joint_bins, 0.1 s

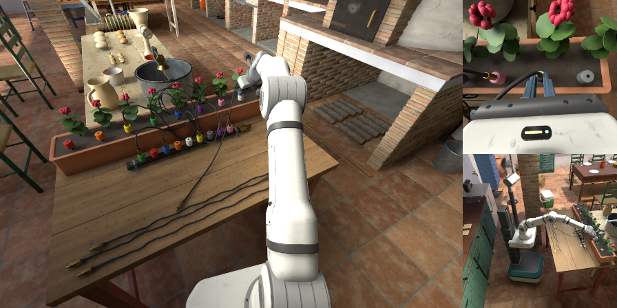R joints 14 53 53 27 45 -46, 870 -130 954, 57 18 -80, 31 -95 0, 13. Torso joints 413. Base. Camera -1 132 1446, 69 -17 -71, -23 -97 0

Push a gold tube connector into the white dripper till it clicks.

126 126 132 120 122 145 0 128 128 128 128
